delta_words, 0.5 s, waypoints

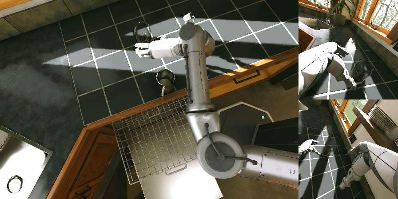R 203 298 539, 0 100 0, -91 0 42, 104, tips 9 -10 133, 25 112 135, 7 113 135, -11 113 131. L -25 580 425, -32 65 69, 91 0 42, 104, tips 9 10 133, 25 -112 135, 6 -113 135, -11 -113 131. Camera 1618, -6 96 28, 100 6 0

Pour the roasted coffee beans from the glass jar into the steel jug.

R away 1 L left 22 down 40 away 44 tipaway 0t500500500i500500500m500500500
